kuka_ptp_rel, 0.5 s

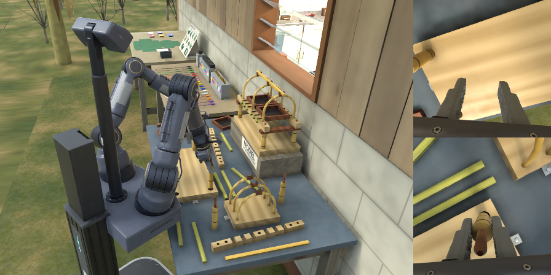R joints -43 38 -22 119 -40 36 110, 406 -122 152, 19 -24 -95, -79 -61 0, 24. L joints -3 40 12 95 -34 55 -17, 494 130 172, 1 0 -100, -79 -61 0, 41. Torso joints 573. Base. Camera -550 -1073 1093, 60 62 -50, 72 -69 1

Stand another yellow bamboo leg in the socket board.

R: PTP_REL {A1 0.00, A2 1.24, A3 -0.48, A4 0.18, A5 -0.46, A6 -0.95, A7 0.60}
R: GRIP(0.0)
L: PTP_REL {A1 -0.08, A2 0.04, A3 -0.02, A4 0.06, A5 -0.02, A6 -0.07, A7 0.11}
